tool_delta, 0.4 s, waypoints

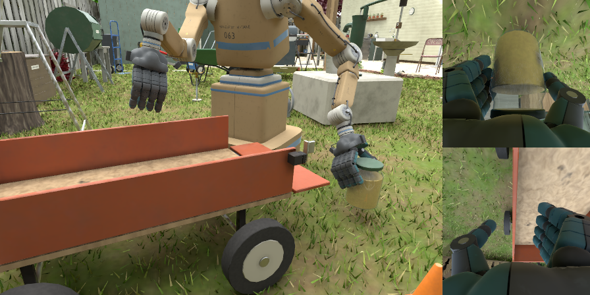R -277 194 1028, -21 97 -12, 45 -2 -89, 89, tips 0 -60 181, 43 56 184, 14 56 184, -14 56 184, -43 56 184. L 553 496 1040, 24 81 -54, 91 0 41, 110, tips 0 73 180, 43 -63 183, 14 -63 183, -14 -63 183, -43 -63 183. Camera 681, 0 34 94, 100 0 0

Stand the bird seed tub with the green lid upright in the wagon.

R500500500500500500501t500499500i500500500m500500500r500500500l500500500 L445409379502499502485t500473501i500512500m500512500r500512500l500512500
